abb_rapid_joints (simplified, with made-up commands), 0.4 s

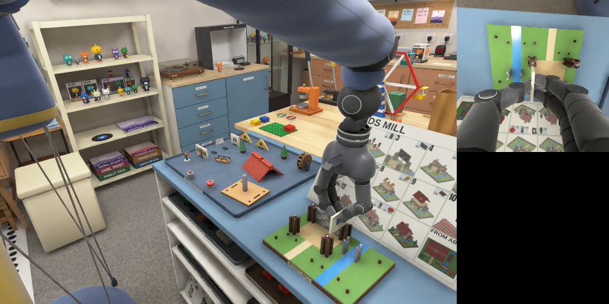R joints 87 92 -106 93 -70 1 12, 500 -829 123, 1 4 -100, 19 98 4, 0, tips 0 -12 176, 15 9 178, -15 10 178. Torso joints 842. Camera -47 -1036 544, 63 64 -43, 69 -72 -7
MoveAbsJ [86.8,92.0,-106.0,93.1,-69.9,0.7,12.1], v10, fine, tool0;
g_MoveTo 0.0;
Set_thumb [0.0,-12.1,175.9];
Set_index [15.2,9.3,177.9];
Set_middle [-15.2,9.6,177.8];
Set_torso [842.0];

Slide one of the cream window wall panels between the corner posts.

MoveAbsJ [85.9,91.8,-106.5,92.8,-68.4,0.9,12.5], v30, fine, tool0;
Set_thumb [0.0,7.7,165.7];
Set_index [15.2,-6.5,170.2];
Set_middle [-15.2,-5.7,170.5];
